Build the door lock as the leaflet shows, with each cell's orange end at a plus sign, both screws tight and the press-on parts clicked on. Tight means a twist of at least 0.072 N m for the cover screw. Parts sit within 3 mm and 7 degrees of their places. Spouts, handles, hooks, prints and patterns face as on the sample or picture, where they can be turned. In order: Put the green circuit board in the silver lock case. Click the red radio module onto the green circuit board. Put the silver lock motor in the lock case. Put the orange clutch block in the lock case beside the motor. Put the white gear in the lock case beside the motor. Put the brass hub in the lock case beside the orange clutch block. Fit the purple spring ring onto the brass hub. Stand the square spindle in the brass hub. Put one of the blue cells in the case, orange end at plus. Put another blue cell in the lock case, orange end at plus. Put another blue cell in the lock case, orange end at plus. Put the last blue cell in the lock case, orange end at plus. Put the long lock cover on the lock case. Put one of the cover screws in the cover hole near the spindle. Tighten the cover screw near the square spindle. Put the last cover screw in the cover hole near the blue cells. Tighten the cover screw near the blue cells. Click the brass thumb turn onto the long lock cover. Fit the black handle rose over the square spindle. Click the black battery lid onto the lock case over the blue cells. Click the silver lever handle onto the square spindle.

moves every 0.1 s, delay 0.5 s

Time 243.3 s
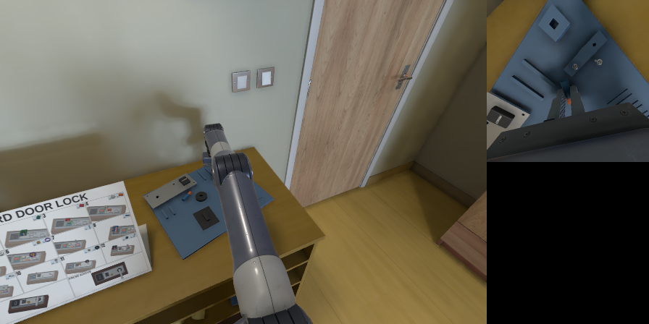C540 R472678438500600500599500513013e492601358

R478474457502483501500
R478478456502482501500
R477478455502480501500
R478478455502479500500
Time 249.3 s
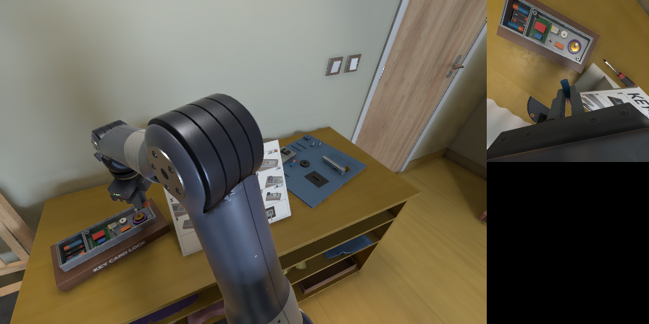C540 R427627356491599512518490598013e489537296

R453521493503481499500
R452522493504480499500
R452522492505479499500
R453521492505479499500
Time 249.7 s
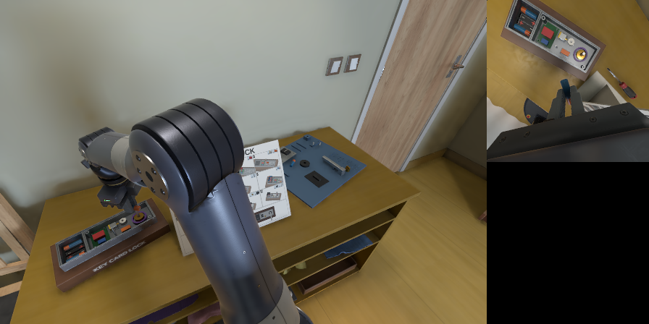C540 R415633355490599513506487599013e481541298

R453522493505479499500
R454523493504481499500
R455525493504482499500
R463526494504485499500
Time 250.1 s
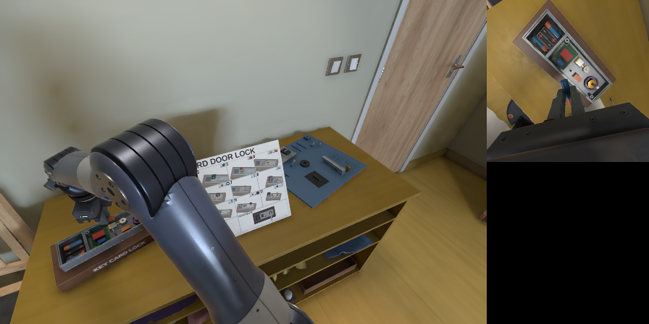C540 R394643352489598516476482595013e466550302

R473526496503490500500
R486522498501494501500
R496516499
R501508500
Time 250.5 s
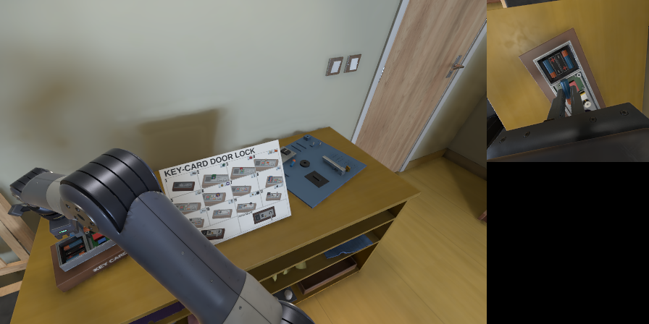C540 R373653349487597518449478583013e451564303

hold
hold
hold
hold
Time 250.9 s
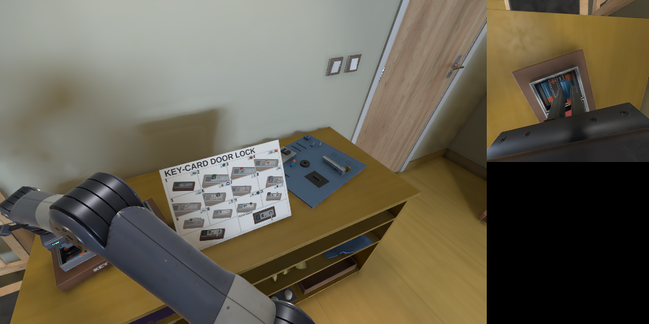C540 R365664348485597519440476576013e444572304

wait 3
R502498500
hold
hold
R501499499
hold
hold
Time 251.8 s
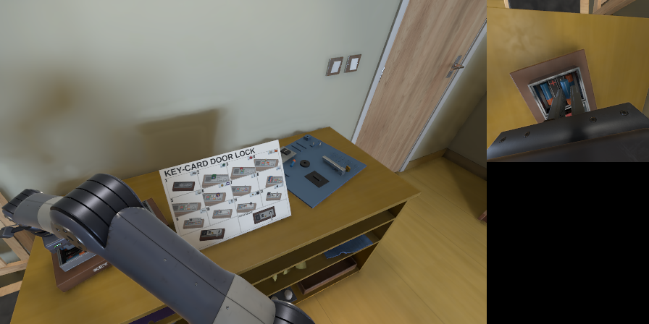C540 R365664348485597519440476576013e444572304

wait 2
R501502500
R501504500501500500500
R501505500
R500505500
R501506500
R501505500
R501505500
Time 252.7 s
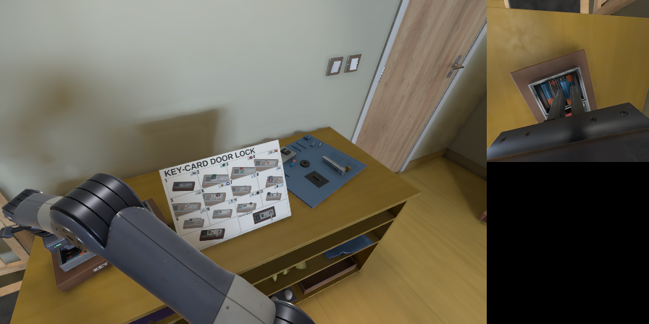C540 R365665348485597519440476576013e444573304

R501505500
hold
hold
hold
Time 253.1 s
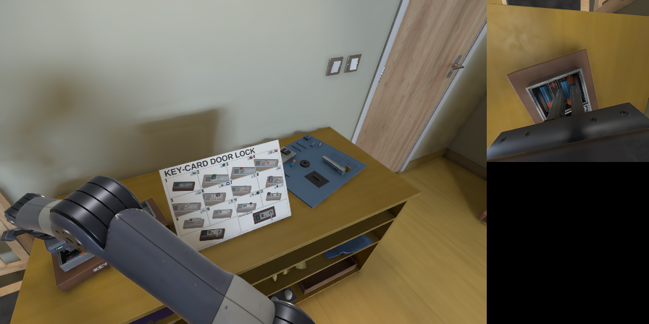C540 R365668348485597520440475576013e443574304

R502501500
hold
hold
R502501500500500500510
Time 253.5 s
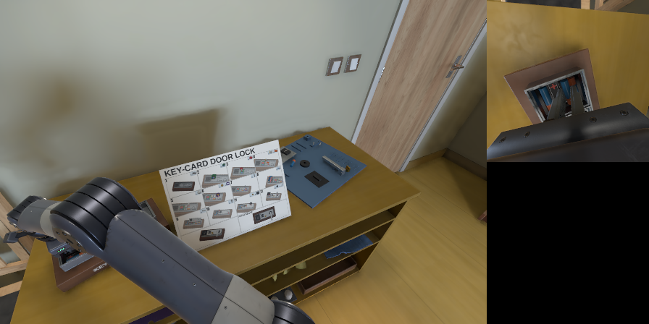C540 R365669348485597520440475576013e443575304

R502501500500500500508
hold
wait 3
R502495500
R502488500
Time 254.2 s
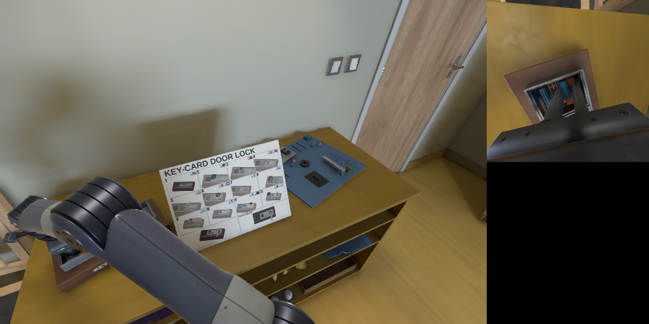C540 R365669348484597520440475576021e443575304

R503475500499502500500
R509467500499504500500
R524466501498509501500
R540471502497514502500
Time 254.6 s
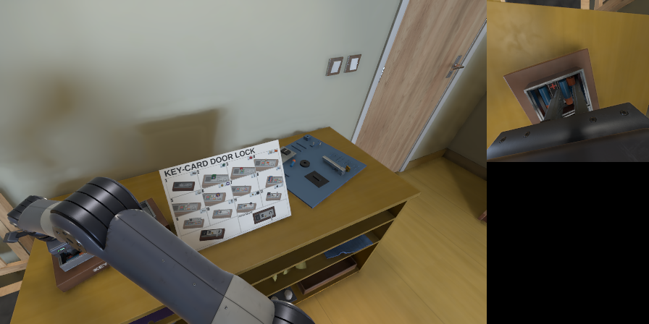C540 R365669348485597520440475576021e443575304

R550477503496518503500
R553483503495521502500
R554486503495522502500
R554487503496523502500
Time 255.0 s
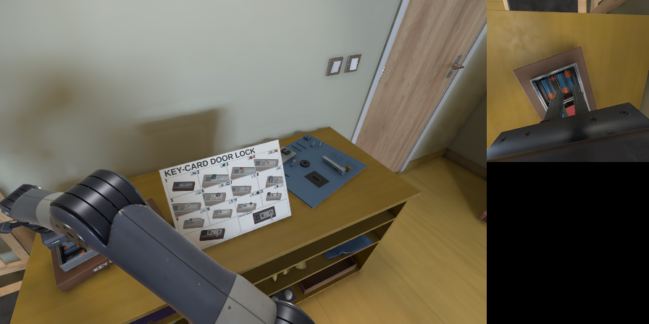C540 R368659348486597519444476579021e446570304

R555487503495524502500
R554487504495523502500
R555487504496523502500
R554487503496522501500
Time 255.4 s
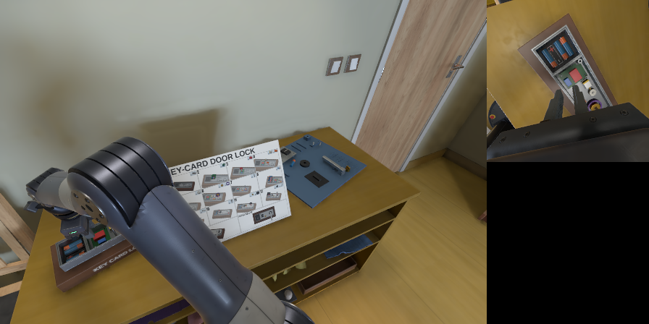C540 R392649350487598517474480594021e464551301

R554487503496521501500
R552488504496519501500
R547489503497515501500
R539491502498511500500
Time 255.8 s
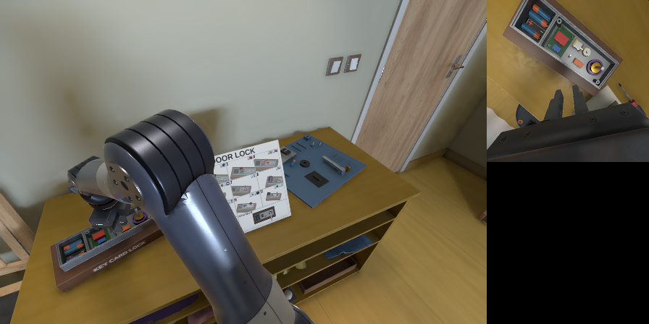C540 R415643351489598515509486599021e479541298

R523495501
R508498501
hold
hold
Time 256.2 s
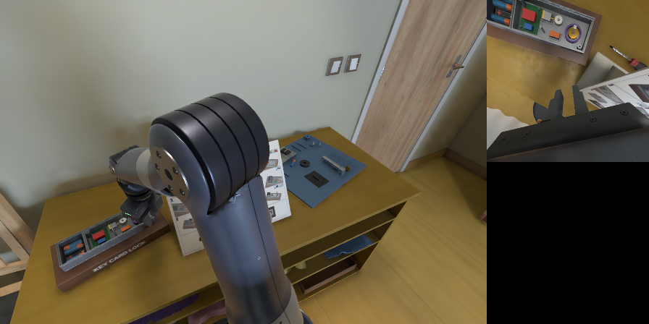C540 R438638352490599512537492593021e493535293

R500500500500501500500
hold
B500497500
B498489500
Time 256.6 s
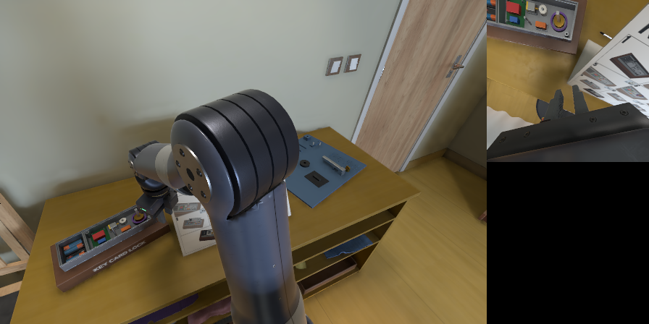C540 R443637352491599512541493591021e497534292

B496477500
B494465500
B492454500
B490446500
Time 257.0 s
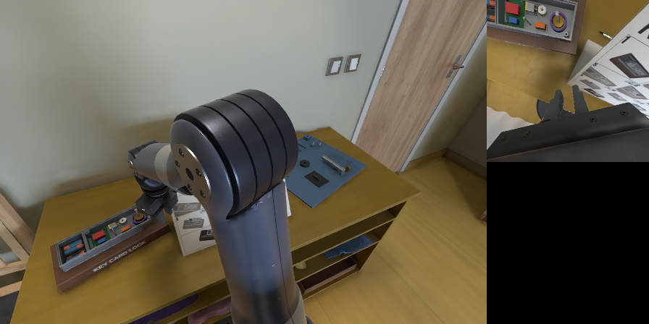C540 R443637352491599512542493590021e496534292

B489441500
B489439500
B489438500
B490439500
